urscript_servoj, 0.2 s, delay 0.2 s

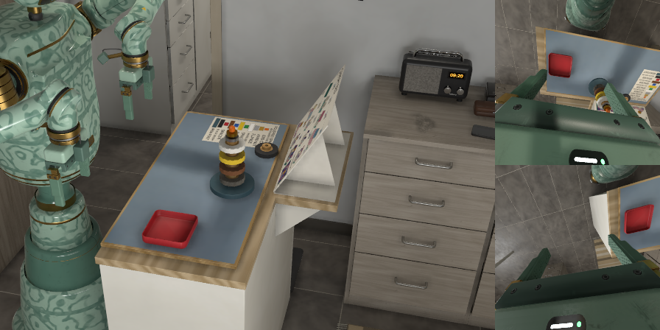R joints 104 83 -79 110 154 -142 83, 355 -444 367, 0 -1 -100, -2 100 -1, 110. L joints 128 2 -103 97 151 -92 112, 345 -54 366, 0 0 -100, 2 100 0, 109. Torso joints 433. Base. Camera 1062 -1537 1245, -22 80 -55, 96 28 1
servoj([1.8189, 1.4483, -1.3777, 1.9204, 2.6922, -2.4812, 1.4512]) # right
rq_move(0) # right
servoj([2.2266, 0.0429, -1.7995, 1.6902, 2.6351, -1.6005, 1.9613]) # left
rq_move(2) # left
set_torso([0.433])
set_base([0.000, 0.000, 0.0000])

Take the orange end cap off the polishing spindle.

servoj([1.6256, 1.4397, -1.2885, 2.1181, 2.3490, -2.0061, 0.8373]) # right
servoj([2.0158, 0.2165, -1.7275, 1.6731, 2.5001, -1.7694, 1.3972]) # left
rq_move(70) # left
set_base([0.000, 0.000, -0.0002])
